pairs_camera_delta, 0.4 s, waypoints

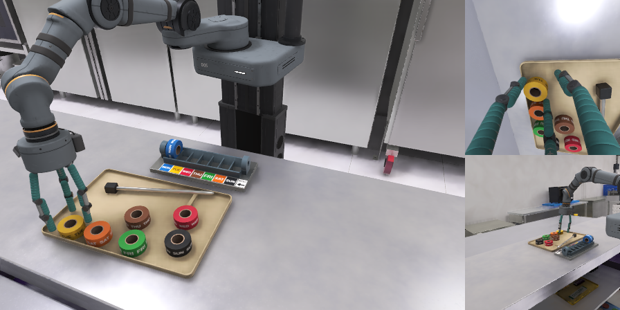R -374 141 801, 8 90 43, -33 -38 86, 72. Base. Camera 592, -3 -82 -57

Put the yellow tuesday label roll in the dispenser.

position x=+0 y=+1 z=+0 rotation rx=-0.2 ry=-0.1 rz=+0.1 grip=-11 | base forward=+0 left=+0 turn_left=+0.0
